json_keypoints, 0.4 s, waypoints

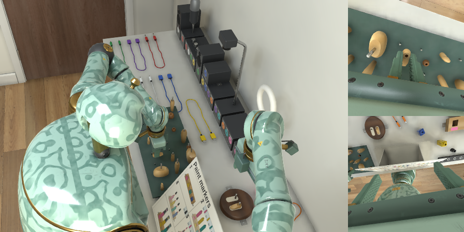R 411 -131 456, 0 0 -100, 0 -100 0, 110. L 310 331 66, 0 0 -100, 3 100 0, 15. Base. Camera 1 -618 1322, 26 64 -72, 94 -33 4
{"right": {"points": [411.4, -130.5, 575.6, 410.8, -65.7, 455.5, 411.0, -195.7, 455.7]}, "left": {"points": [309.4, 330.8, 185.7, 310.4, 348.0, 65.7, 309.2, 313.4, 65.7]}, "base": [0.0, 0.0, 0.000]}

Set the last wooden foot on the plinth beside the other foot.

{"right": {"points": [411.8, -130.8, 575.4, 411.2, -65.9, 455.3, 411.4, -195.9, 455.5]}, "left": {"points": [339.9, 295.7, 234.6, 344.3, 304.5, 114.6, 335.3, 286.6, 114.7]}, "base": [0.2, -0.2, 0.000]}
